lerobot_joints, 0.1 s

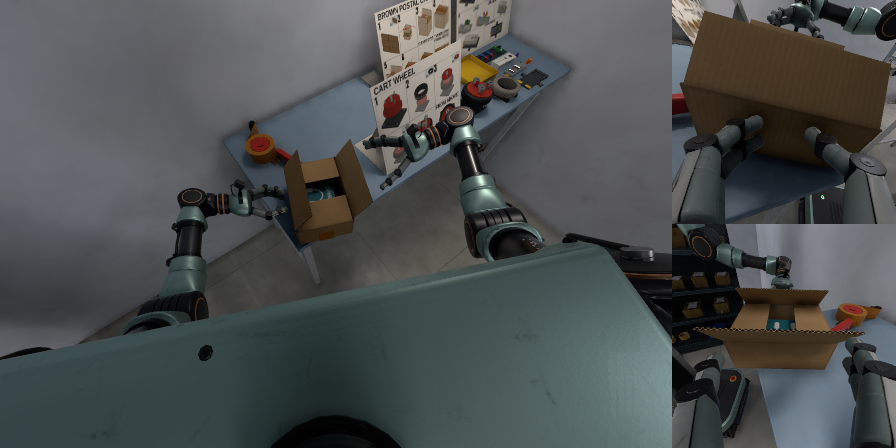R joints 28 23 63 87 -103 -7, 539 -215 173, -4 91 -40, 99 7 8, 126, tips 0 -76 146, 12 74 147, -12 74 147. L joints 18 8 64 80 -88 3, 518 85 86, 5 -95 -31, -98 -11 18, 45, tips 0 32 146, 12 -31 147, -12 -30 146. Torso joints 796. Base. Camera 115 -12 716, 42 -8 -90, -19 -98 0
{"right_j1.pos": 28.0, "right_j2.pos": 23.1, "right_j3.pos": 63.5, "right_j4.pos": 86.6, "right_j5.pos": -102.6, "right_j6.pos": -7.0, "right_grip.pos": 100, "right_thumb_x.pos": 0.0, "right_thumb_y.pos": -75.7, "right_thumb_z.pos": 145.5, "right_index_x.pos": 11.5, "right_index_y.pos": 74.3, "right_index_z.pos": 146.5, "right_middle_x.pos": -11.5, "right_middle_y.pos": 74.0, "right_middle_z.pos": 146.6, "left_j1.pos": 18.2, "left_j2.pos": 8.2, "left_j3.pos": 63.6, "left_j4.pos": 79.9, "left_j5.pos": -88.4, "left_j6.pos": 2.8, "left_grip.pos": 36, "left_thumb_x.pos": 0.0, "left_thumb_y.pos": 31.9, "left_thumb_z.pos": 145.9, "left_index_x.pos": 11.5, "left_index_y.pos": -30.9, "left_index_z.pos": 147.0, "left_middle_x.pos": -11.5, "left_middle_y.pos": -30.2, "left_middle_z.pos": 146.5, "t1.pos": 796.1, "forward.pos": 0.0, "left.pos": 0.0, "turn_left.pos": 0.0}

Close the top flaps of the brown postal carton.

{"right_j1.pos": 28.3, "right_j2.pos": 22.9, "right_j3.pos": 63.1, "right_j4.pos": 86.3, "right_j5.pos": -102.7, "right_j6.pos": -7.1, "right_grip.pos": 100, "right_thumb_x.pos": 0.0, "right_thumb_y.pos": -75.6, "right_thumb_z.pos": 145.6, "right_index_x.pos": 11.5, "right_index_y.pos": 74.4, "right_index_z.pos": 146.5, "right_middle_x.pos": -11.5, "right_middle_y.pos": 73.4, "right_middle_z.pos": 146.7, "left_j1.pos": 18.4, "left_j2.pos": 8.3, "left_j3.pos": 63.2, "left_j4.pos": 80.0, "left_j5.pos": -88.4, "left_j6.pos": 2.6, "left_grip.pos": 36, "left_thumb_x.pos": 0.0, "left_thumb_y.pos": 31.7, "left_thumb_z.pos": 145.9, "left_index_x.pos": 11.5, "left_index_y.pos": -30.4, "left_index_z.pos": 146.4, "left_middle_x.pos": -11.5, "left_middle_y.pos": -30.1, "left_middle_z.pos": 146.6, "t1.pos": 796.1, "forward.pos": -0.1, "left.pos": -0.1, "turn_left.pos": 0.0}
